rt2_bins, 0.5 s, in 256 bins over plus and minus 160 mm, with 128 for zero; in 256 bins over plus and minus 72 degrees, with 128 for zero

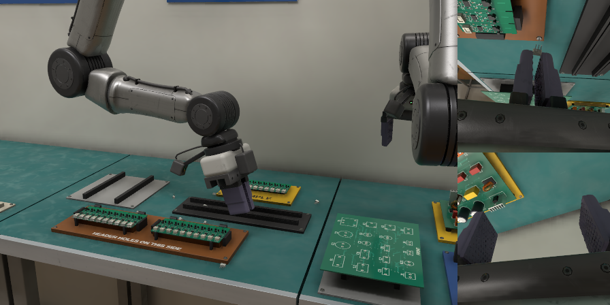R 214 -238 952, 13 -4 -99, 26 97 0, 94. L 9 53 860, -7 -32 -94, 98 -21 -1, 7. Base. Camera -724 -172 1186, 91 31 -28, 32 -95 0

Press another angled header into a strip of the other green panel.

0 128 128 128 128 128 128 0 106 182 127 145 126 215 239 128 128 128
